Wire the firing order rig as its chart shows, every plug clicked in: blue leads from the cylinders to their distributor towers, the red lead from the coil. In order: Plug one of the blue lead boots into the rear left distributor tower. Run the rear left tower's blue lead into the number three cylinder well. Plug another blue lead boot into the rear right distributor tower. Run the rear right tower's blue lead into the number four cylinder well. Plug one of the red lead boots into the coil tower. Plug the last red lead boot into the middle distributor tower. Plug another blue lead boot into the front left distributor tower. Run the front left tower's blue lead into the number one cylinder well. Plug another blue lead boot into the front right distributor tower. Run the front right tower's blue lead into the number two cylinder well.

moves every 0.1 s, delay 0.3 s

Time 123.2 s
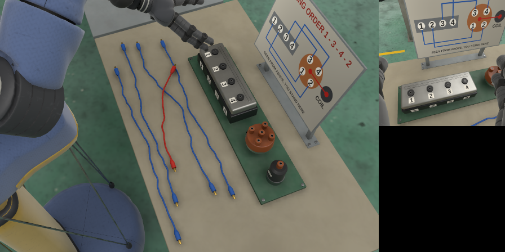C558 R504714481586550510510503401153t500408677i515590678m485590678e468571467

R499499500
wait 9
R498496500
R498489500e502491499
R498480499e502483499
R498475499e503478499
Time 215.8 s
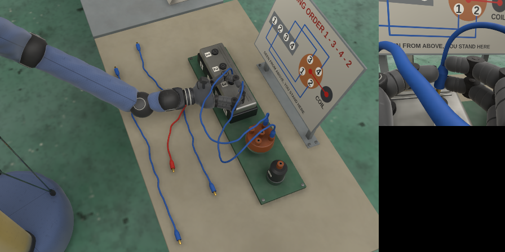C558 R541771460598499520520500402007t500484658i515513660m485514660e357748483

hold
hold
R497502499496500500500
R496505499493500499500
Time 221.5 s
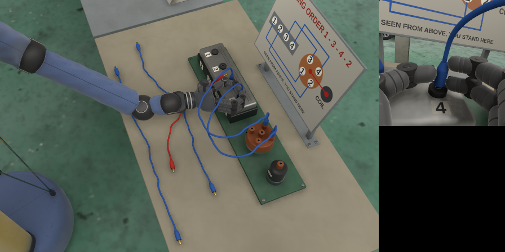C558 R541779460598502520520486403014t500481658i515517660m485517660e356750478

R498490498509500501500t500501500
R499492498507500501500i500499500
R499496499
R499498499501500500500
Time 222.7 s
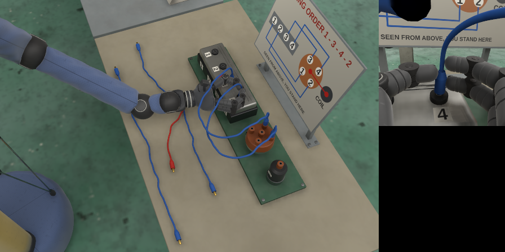C558 R541776460598501520520500402009t500483660i515513660m485516661e357748481

Ri500494500
Rt500505498i500497498m500497499
Rt500511495i500493495m500492497
Rt500518490i500489491m500487493
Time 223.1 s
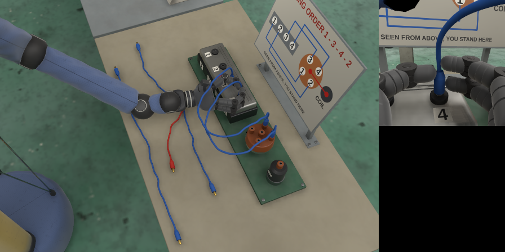C558 R541776460598501520520500402008t500481659i515507661m485516660e357748481

Rt500519489i500486491m500486493
R499499499
R499501499
R499504499m500485493
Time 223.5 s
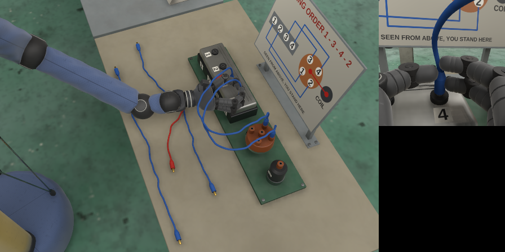C558 R541776460598501520520500402003t500484658i515505659m485514659e357748482

R499507499
R499509500
R499510500t500517489
R499510499
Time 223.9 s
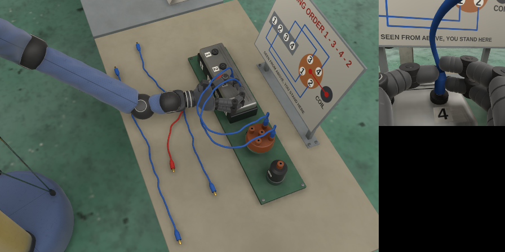C558 R541776460598501520520500402003t500485658i515505659m485514660e357748481

R499507499i500487492m500485492
R499504499
R499500499
R499497499
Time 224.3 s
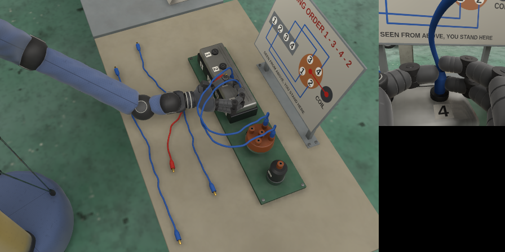C558 R541777460598501520520500402003t500484658i515505659m485514660e358749480

hold
hold
hold
Rt500511493i500494495m500491495
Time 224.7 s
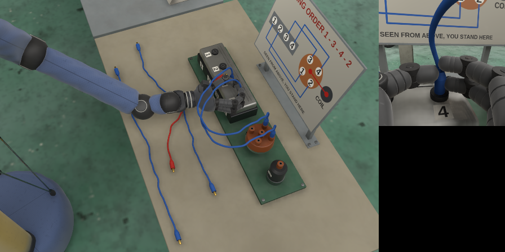C558 R541777460598502520520500402003t500485658i515505659m485514660e357749481

Rt500500498i500508499m500501498
Rt500492501i500517500m500508500
Rt500490502i500517501m500509501
R498498499t500491502i500513501m500508501
Rt500497500i500505501m500503501
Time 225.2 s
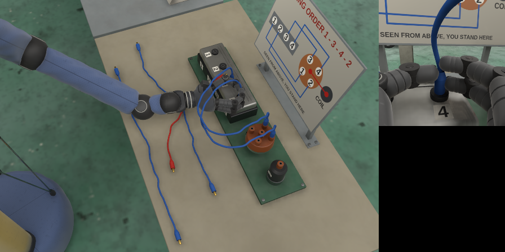C558 R541777460598501520520500402005t500484658i515507659m485515659e357749481

Rt500500499
Ri500499500
R496497499e502499503
R491496498
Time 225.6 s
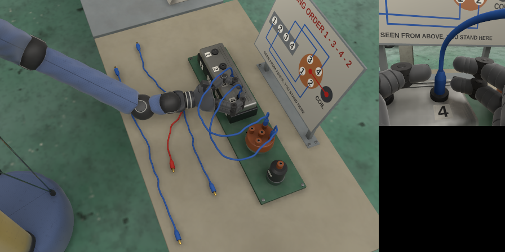C558 R541777460598501520520500402027t500474660i515524660m485523660e357749481

R482495496
R474494493
R465493491
R458493490500500500500e468501504
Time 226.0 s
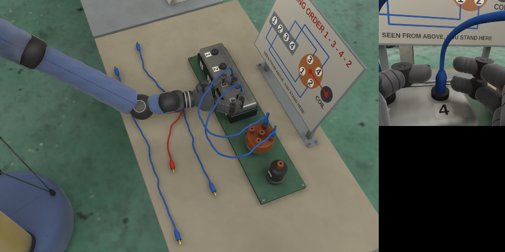C558 R540777460598501520520500402026t500475659i515523660m485523660e356749482

R456493490498498501500e466502502
R458493491496496502500e468505495
R464493491493494504500
R469491491490492506500
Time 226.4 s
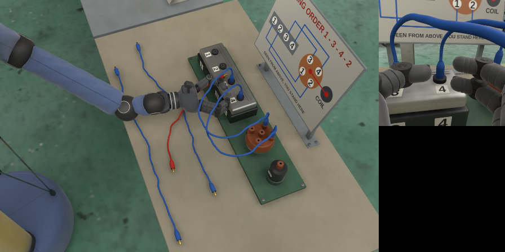C558 R525774457598502520520500402026t500475659i515523660m485523660e343749484

R473490492489490507500
R476491492488489508500
R478491492487489508500e495513468
R480492490487489508500e500513464
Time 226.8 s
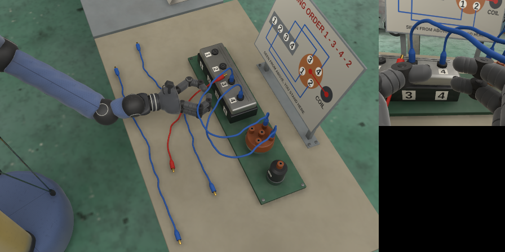C558 R509771454596511527528491404026t500475659i515523660m485523660e329752480

R483493487487488508500e507514456
R486493483487488509500
R488495479488488509500
R490496477488488509500
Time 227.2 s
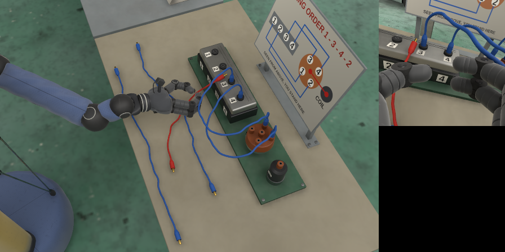C558 R500769451589526536542480411026t500475659i515523660m485523660e324757467

R491497476487488509500
R492497476487488509500
R491497476487487509500
R492497477488488509500
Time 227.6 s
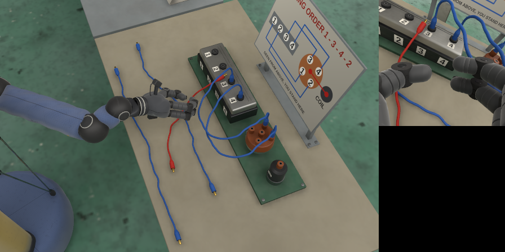C558 R493768443577547544561470426026t500475659i515523660m485523660e330763444

R494497481490490508500e534494425
R495499486492492507500e525490421
R495500488493492506500e520485419
R496500489493492505500e520480422
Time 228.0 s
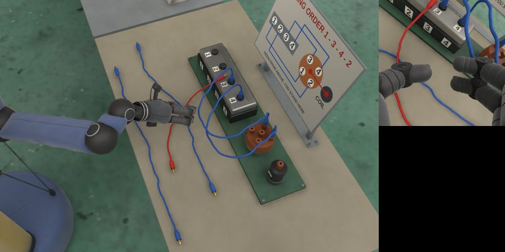C558 R489768434564562544574466442026t500475659i515523660m485523660e342765416

R496503489493493505500e521474424
R496505488492493506500e524471428
R495505488492492506500e528466433
R495508488491491507500e531462436
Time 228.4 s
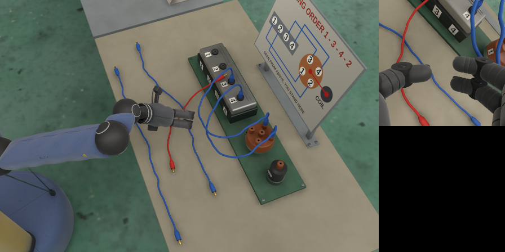C558 R487768428553573542582466454026t500475659i515523660m485523660e349759383

R495510488491490507500e534458440
R495511487490490508500e539453444
R494512486488490508500e543448449
R494513486488489508500e546446456
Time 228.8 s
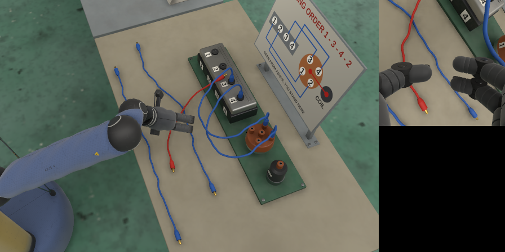C558 R485772421541584536590469469026t500475659i515523660m485523660e359745354

R494514485488489509500e549445464
R493513485487489509500e551444473
R493513485487489509500e551445481
R494516486488489509500e548452490
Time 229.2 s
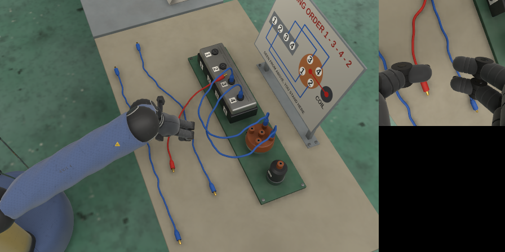C558 R482777415528592528596475486026t500475659i515523660m485523660e375724331

R494518487489490508500e542462499
R495518490490492506500e536470503
R496518493493495505500e531474504
R497516496496497503500e523479503
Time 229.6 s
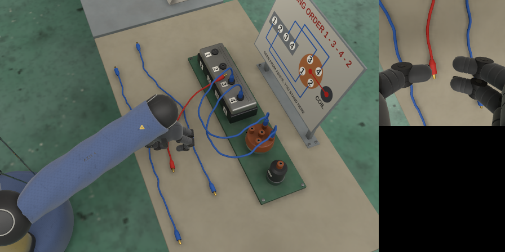C558 R479785407510599511599489507026t500475659i515523660m485523660e395701322

R498513498498498501500e515486503
R498508500e508494503
Re504498502
hold
